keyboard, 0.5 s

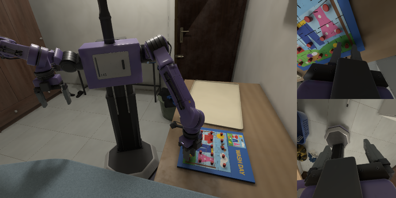R -435 354 628, 0 100 0, -99 0 -15, 94. L 143 606 517, 0 100 0, -80 0 -60, 30. Base. Camera 649, -3 50 86, 100 7 0

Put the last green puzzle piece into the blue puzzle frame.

L> a14 r73 w52
